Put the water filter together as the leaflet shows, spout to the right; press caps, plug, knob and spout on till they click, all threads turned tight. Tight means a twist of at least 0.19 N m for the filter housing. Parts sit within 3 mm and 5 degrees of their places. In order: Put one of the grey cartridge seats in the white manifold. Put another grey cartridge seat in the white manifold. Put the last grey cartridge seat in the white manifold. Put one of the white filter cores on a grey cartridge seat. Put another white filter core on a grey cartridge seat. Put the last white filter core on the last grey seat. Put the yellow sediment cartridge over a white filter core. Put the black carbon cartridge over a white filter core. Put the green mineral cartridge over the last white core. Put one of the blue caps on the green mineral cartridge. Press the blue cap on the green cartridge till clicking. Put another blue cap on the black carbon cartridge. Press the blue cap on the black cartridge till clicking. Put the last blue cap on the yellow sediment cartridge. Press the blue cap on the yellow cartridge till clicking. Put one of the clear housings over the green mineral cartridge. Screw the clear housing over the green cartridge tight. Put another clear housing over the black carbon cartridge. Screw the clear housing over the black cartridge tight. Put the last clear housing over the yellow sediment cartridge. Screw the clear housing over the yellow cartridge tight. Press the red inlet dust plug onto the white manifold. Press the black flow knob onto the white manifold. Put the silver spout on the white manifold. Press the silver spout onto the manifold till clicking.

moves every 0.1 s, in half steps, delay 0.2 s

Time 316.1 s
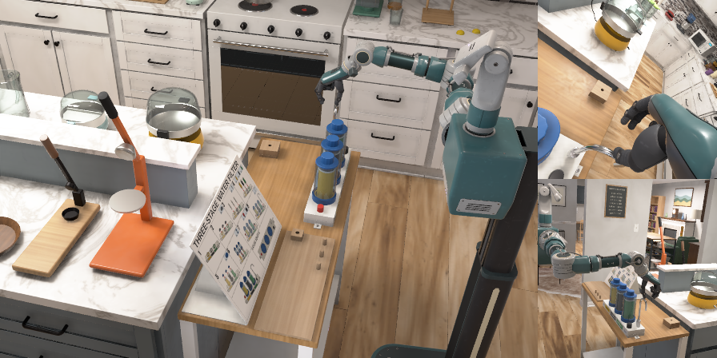C537 R557772736501600499404501527036t515521625i524573626m506572625r490540566l479539559e657730705

hold
Rt502500500
R503496497t500505499i500498500m500499500
R503486497t500510498i499496499m500497499r500500499l500500499
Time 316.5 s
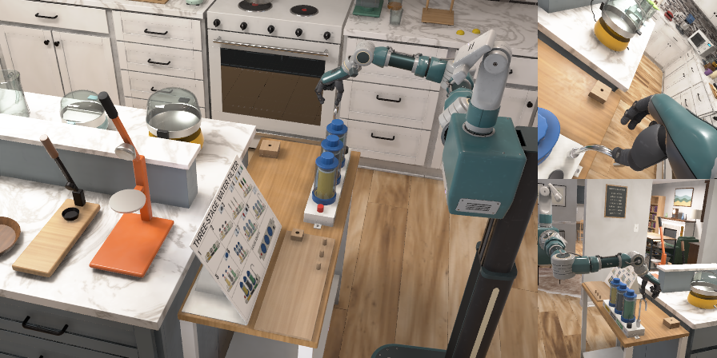C537 R557772736500600500404500528037t516521625i524573626m506572625r490540566l479539559e658731705

R503472497t500514497i499494499m500495499r500500497l500500498
R506456498t499499500i500499500m500498500r500500501l500500501
R517448499r500500501l500500501
R535448505
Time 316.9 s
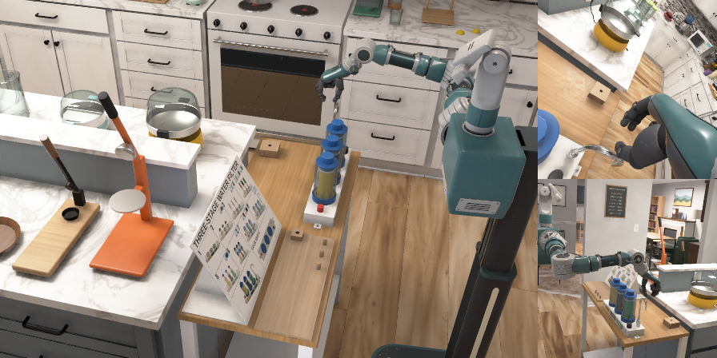C537 R557769736500600500404500528022t516531623i523568625m506569625r490540564l479539558e658731705

R554452509e524528490
R567452513500502500500e528530488
R568454512
R568458510
